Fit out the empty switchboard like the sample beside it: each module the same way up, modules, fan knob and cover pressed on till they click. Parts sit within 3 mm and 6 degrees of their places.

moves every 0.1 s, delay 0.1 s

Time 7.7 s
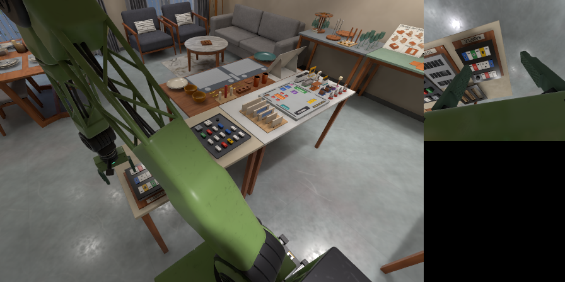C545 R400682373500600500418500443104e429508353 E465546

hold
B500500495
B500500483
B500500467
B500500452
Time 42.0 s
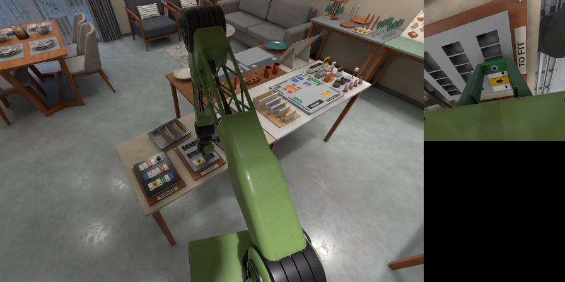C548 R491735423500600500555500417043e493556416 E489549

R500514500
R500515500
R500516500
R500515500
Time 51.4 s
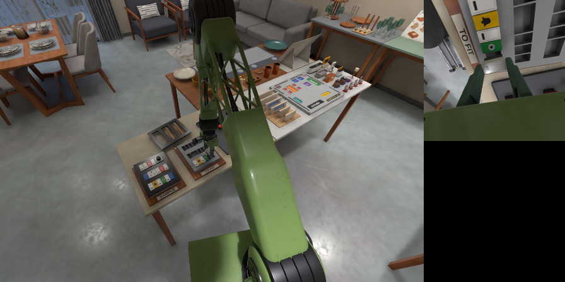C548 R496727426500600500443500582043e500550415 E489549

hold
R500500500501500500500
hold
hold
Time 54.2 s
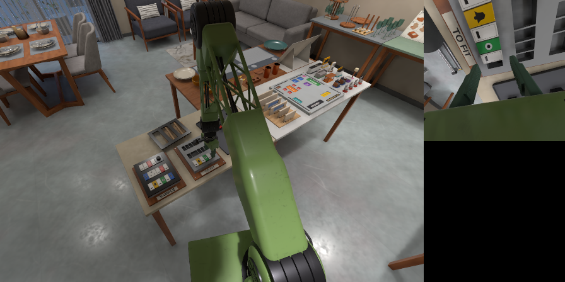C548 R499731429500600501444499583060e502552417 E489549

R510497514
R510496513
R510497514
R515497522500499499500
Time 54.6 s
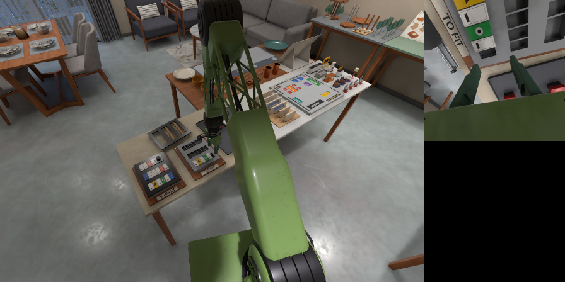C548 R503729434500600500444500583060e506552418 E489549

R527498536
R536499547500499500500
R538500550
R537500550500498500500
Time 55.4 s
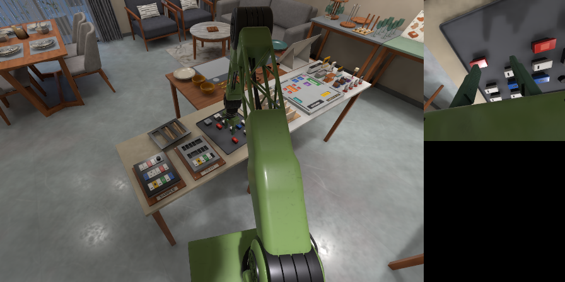C548 R531728473500600500441500581060e532558425 E489549

R533502546
R529504539501499500500
R523508531
R516512522501499500500
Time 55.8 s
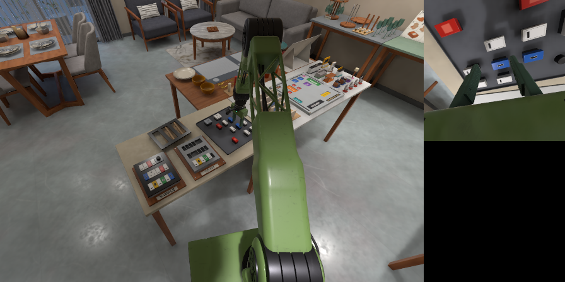C548 R545729492500600500440500580060e543567430 E489549

R508514511
R503511504
R501506501
hold
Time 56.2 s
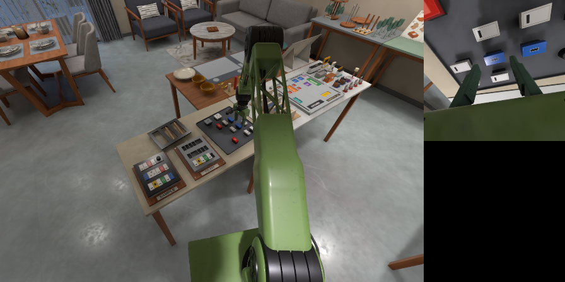C548 R548735496500600500439500579060e547574432 E489549

hold
hold
R499507500500499500500
R499514500500497500500
R499517500
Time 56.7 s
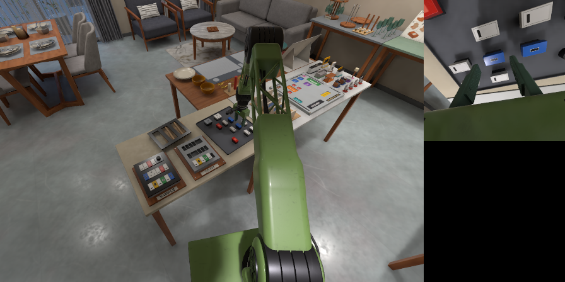C548 R548737496500600500438500579060e547577434 E489549

R500514500500499500478
R500509499
hold
hold
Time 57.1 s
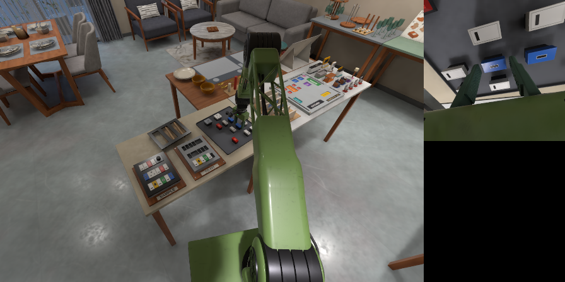C548 R548742496500600500437500577046e547581434 E489549

hold
hold
R500500500500500500492
hold
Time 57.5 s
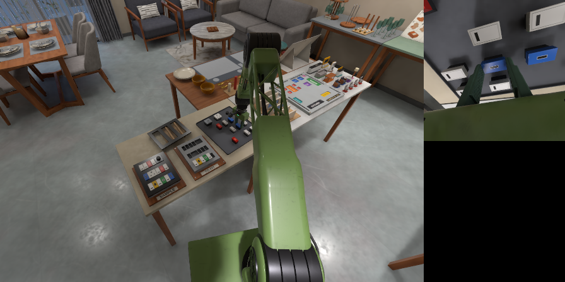C548 R548742496500600500437500577044e547580434 E489549

hold
R500485500
R498471498
R491463487500501500500
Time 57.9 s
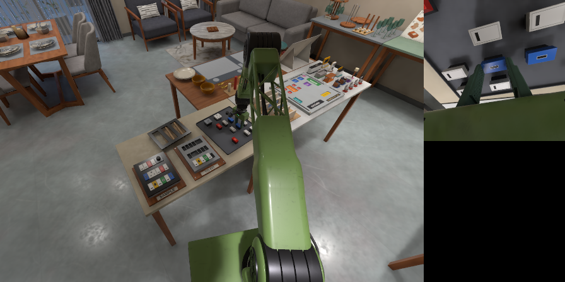C548 R548740496500600500437500577044e547579433 E489549

R482467475
R473477462500502499500
R467489453
R465497450499502500500
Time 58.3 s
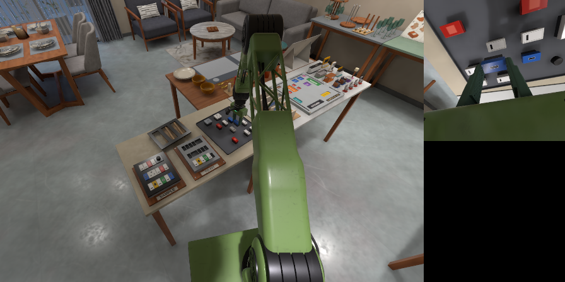C548 R539726483501600501439500579044e538560426 E489549

R464500450
R464500449499502500500
R464500449499502500500
R465500450500502501500
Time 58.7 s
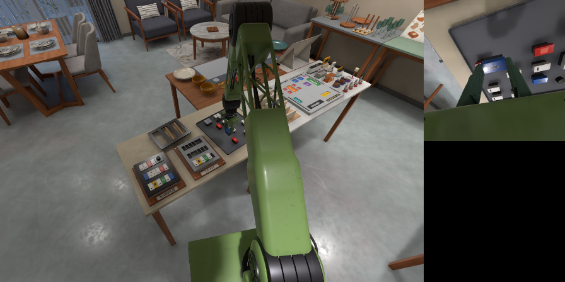C548 R525725464501600501440500580044e529554423 E489549

R466501450500502501500
R467501453499502500500
R470500458
R475501465499501500500
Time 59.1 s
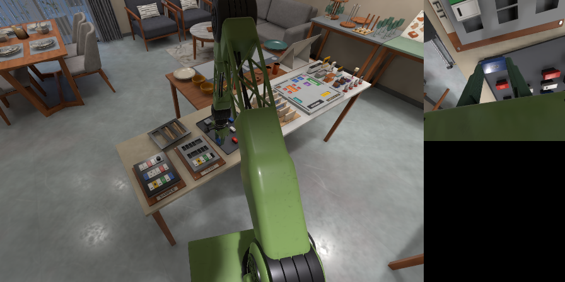C548 R509725440500600500443500582044e512548417 E489549

R480503472500502500500
R487506482
R493508490
R498506496
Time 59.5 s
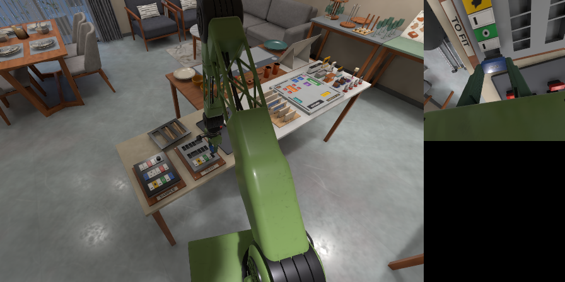C548 R501727430500600500444500583044e505549416 E489549

hold
R500500500500500500500
hold
R500501501
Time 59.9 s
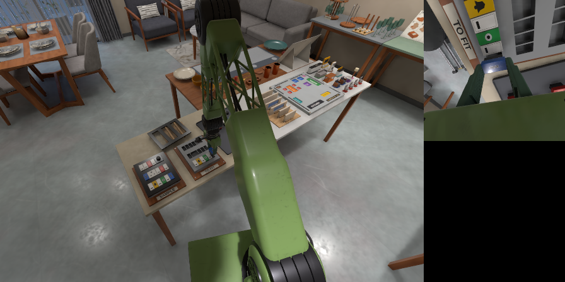C548 R501728429500600500444500583044e504550416 E489549

R501505501
R501509501
R500511501
R500511500
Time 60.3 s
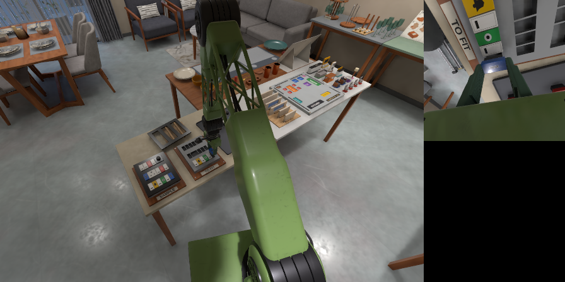C548 R501731429500600500444500583044e504553418 E489549

R501512500
R501512500
R500511500
R500513500
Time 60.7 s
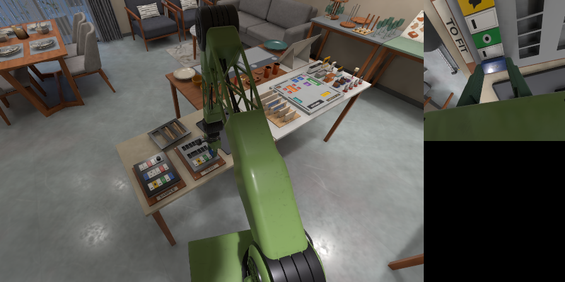C548 R501735429500600500444500583044e504557420 E489549

R500516500
R500514500
R500515500
R500508500
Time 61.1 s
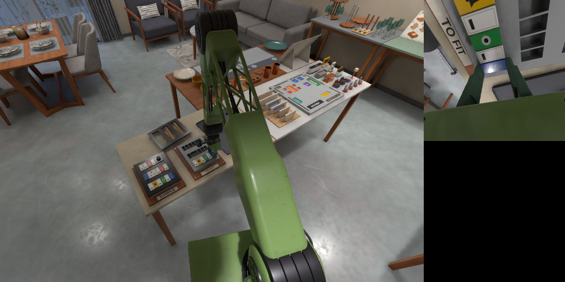C548 R501738430500600500445500583043e503560422 E489549

R500501500500500500504
R500499500
hold
hold
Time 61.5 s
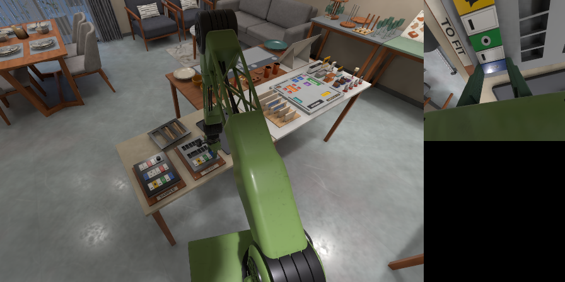C548 R501738429500600500445500583044e503559421 E489549

hold
hold
R500499500500500500510
R500499500500500500509
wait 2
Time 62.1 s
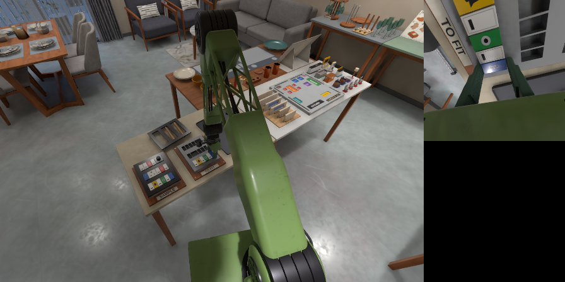C548 R501738429500600500445500583053e503559421 E489549

R500499500500500500507
R500497501
R500496501
R500496501
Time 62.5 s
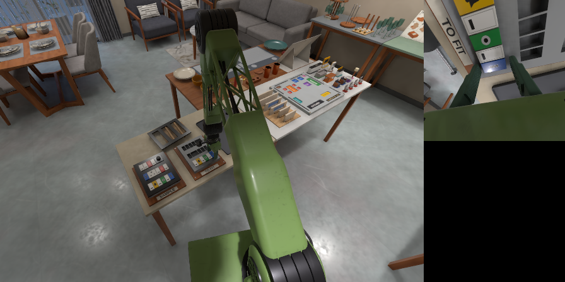C548 R501737430500600500445500583060e504558421 E489549

R501495501
R501495501
R501495502
R500495502
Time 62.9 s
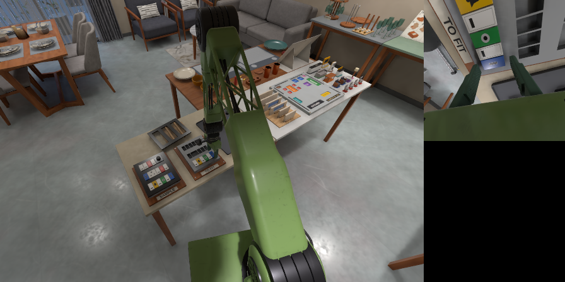C548 R502735430500600500445500583060e504557420 E489549

R500495501
R500495501
R500495501
R501495501
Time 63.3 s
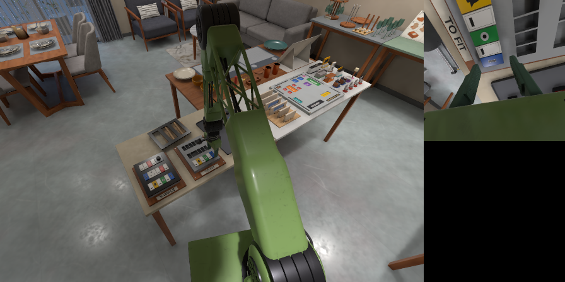C548 R502733431500600500445500583060e505554419 E489549

R501495502
R507493517
R515491536500499499500
R522493551
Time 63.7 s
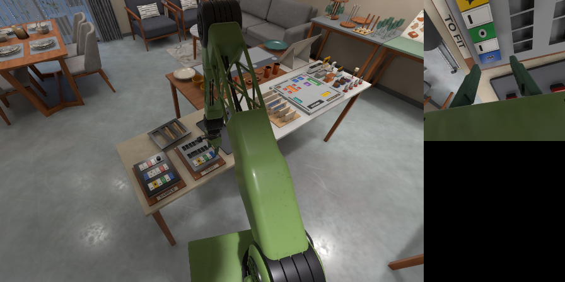C548 R503730434500600500445500583060e507553418 E489549

R524497558500498500500
R524500560
R524500560500499500500
R524500560500498500500
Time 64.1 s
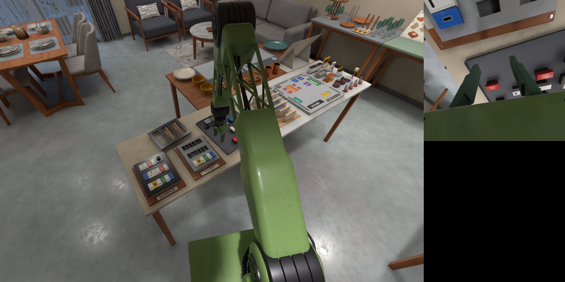C548 R513729457500600500443500582060e518555422 E489549

R524500560501498500500
R525500560501499500500
R524500560501499500500
R523501556501498500500
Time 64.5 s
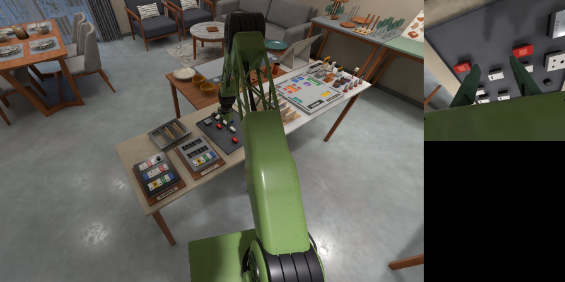C548 R523728484500600499441501581060e528564428 E489549

R521502552
R518505544501499500500
R514510535
R509513522501499500500
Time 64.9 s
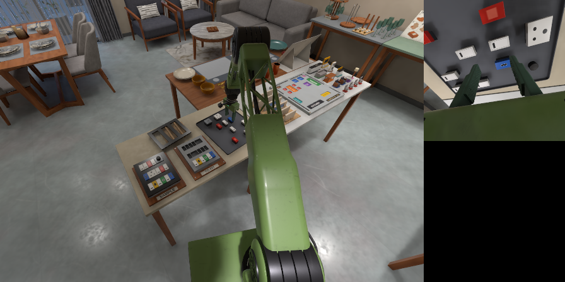C548 R533730508500600500439500579060e537580434 E489549

R504514510
R501510503
hold
hold
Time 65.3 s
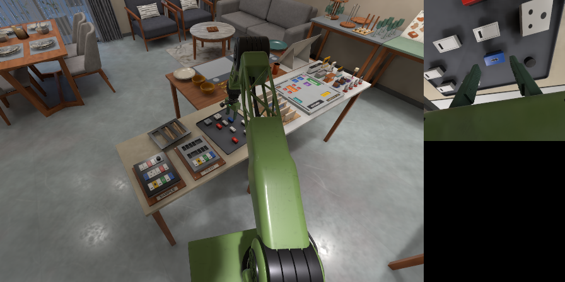C548 R535735512500600500438500579060e538585436 E489549

hold
R499507500
R499515500500499500500
R500518500
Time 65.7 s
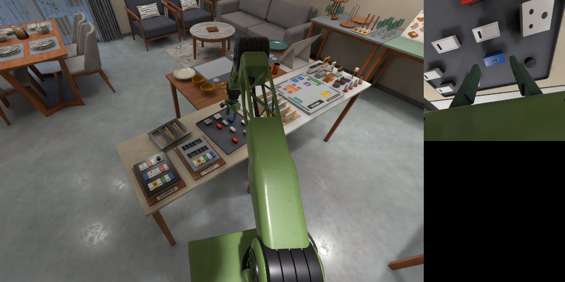C548 R535737512500600500438500579060e537587437 E489549

R500514501500500500478
R500508500
hold
hold
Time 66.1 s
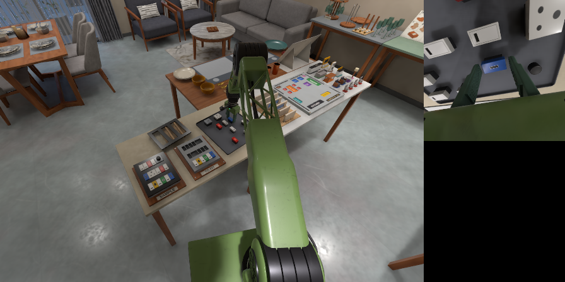C548 R535742512500600500438500578045e537590437 E489549

hold
hold
R500500500500500500493
hold
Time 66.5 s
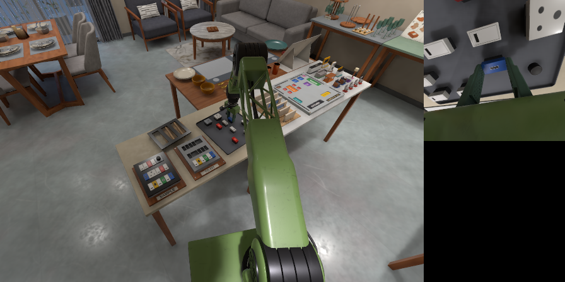C548 R535742512500600500438500578044e537590437 E489549

hold
hold
hold
R500486500
R498471497
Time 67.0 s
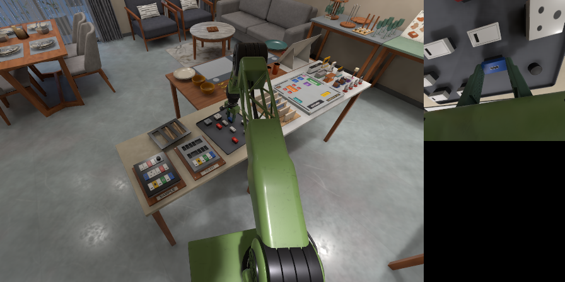C548 R535741512500600500438500578043e537590437 E489549

R490463487
R480467476
R470478464499501499500
R464489456
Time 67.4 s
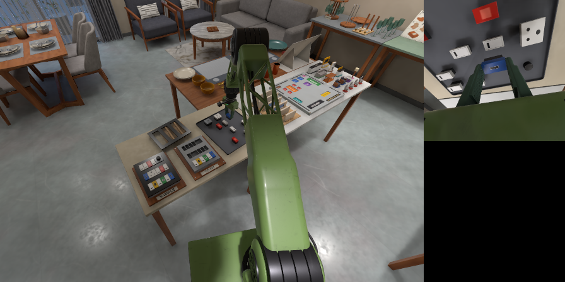C548 R527726503500600501438500579043e532572431 E489549

R461497453499501500500
R461499452
R462500452499502500500
R461500452
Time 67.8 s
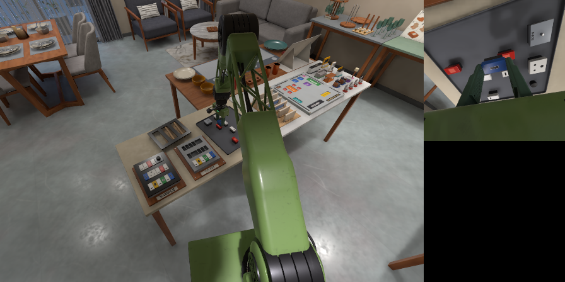C548 R512725484501600500439500580043e522564427 E489549

R461501452500501500500
R461500452500501501500
R461500452
R461500453499502500500
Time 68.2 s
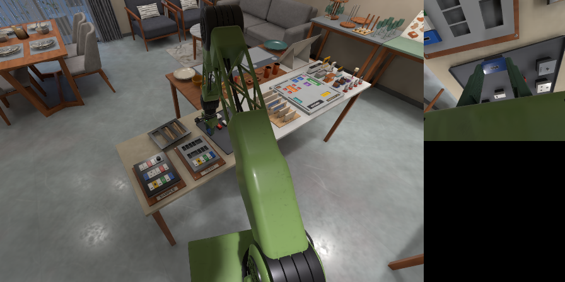C548 R493726461500600501441500581043e504555419 E489549

R461500452
R461500452
R464500456500501500500
R467500460500502500500
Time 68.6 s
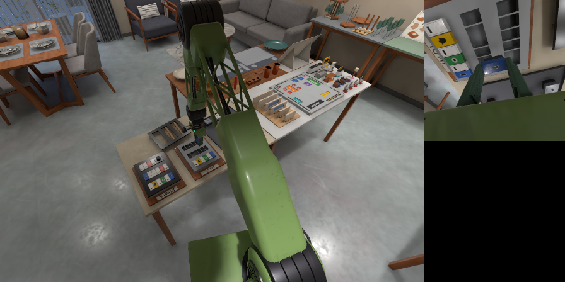C548 R478726443501600500443500582043e492552413 E489549

R473502466
R479503473
R486505484
R493507491
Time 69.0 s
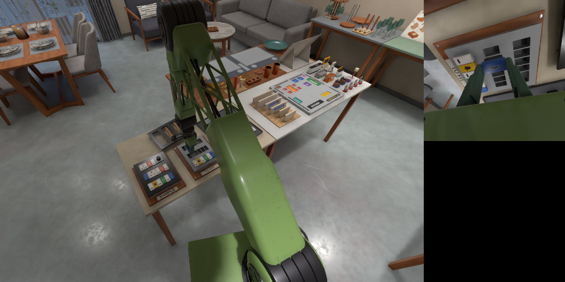C548 R467727429501600500444500583043e477551407 E489549

R497506497
hold
R500500500500501500500
hold
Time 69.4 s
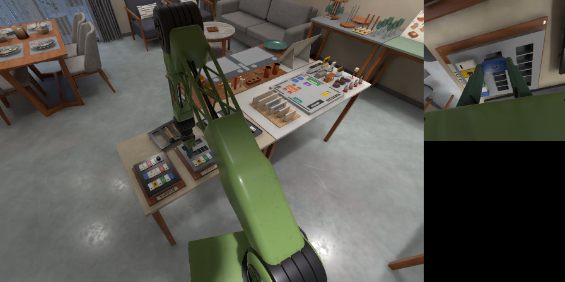C548 R466728428501600500444500583043e476552407 E489549

hold
R500508501
R501515501
R501517500
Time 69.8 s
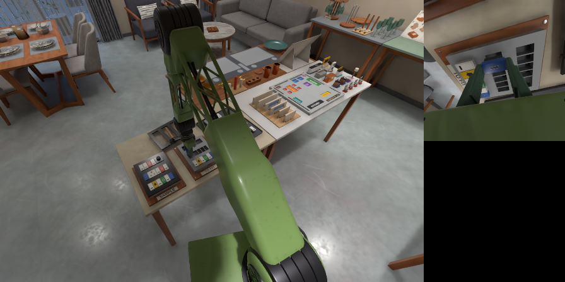C548 R467732428501600500445500583043e476555408 E489549

R500513499
R500511500
R500512500
R500514500500500501500
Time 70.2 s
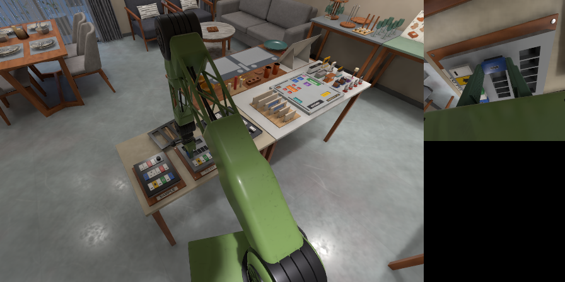C548 R466737428501600500445500583043e475559410 E489549

R500515500
R500515500500500500504
R500515500
R500506500
